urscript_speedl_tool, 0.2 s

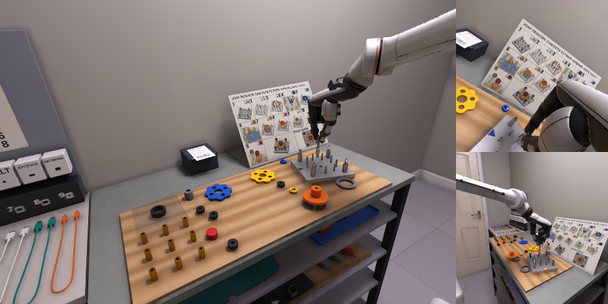R 283 308 751, -4 100 6, -36 -7 93, 0, tips 21 52 176, 23 77 179, 9 64 89, -14 61 79, -31 60 72. Base. Camera 1257, -3 42 91, 100 8 0

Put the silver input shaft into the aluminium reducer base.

speedl(in_tool([-0.080, -0.012, 0.050, 0.00, 0.00, 0.03]), a=5)
rq_move(255)
set_thumb([0.000, 0.000, 0.000])
set_index([0.000, 0.000, 0.000])
set_middle([0.000, 0.000, 0.000])
set_ring([0.000, 0.000, 0.000])
set_little([0.000, 0.000, 0.000])
set_base([0.000, 0.000, 0.00])
